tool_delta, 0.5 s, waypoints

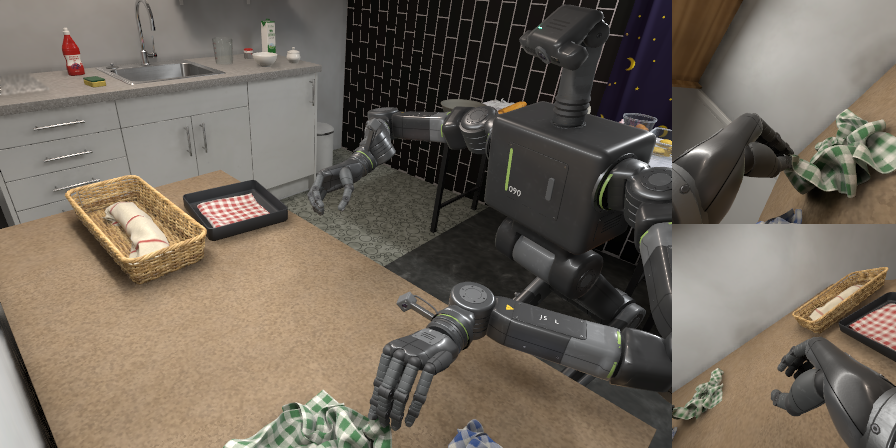R 5 441 853, -4 45 -89, -100 0 4, 29, tips 15 25 124, 21 69 126, 4 69 125, -12 70 121, -28 72 109. L 78 509 379, -43 64 -63, 56 74 38, 0, tips 14 -39 126, 21 -51 126, 4 -47 125, -12 -47 121, -28 -49 109. Base. Camera 603, 2 50 87, 100 -4 0

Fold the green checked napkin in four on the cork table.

R500500500500500500500t500501500i500500500m500500500r500500500l500500500 L505484483496500497501t503478491i499513495m500504498r500500500l500499500 B500500500
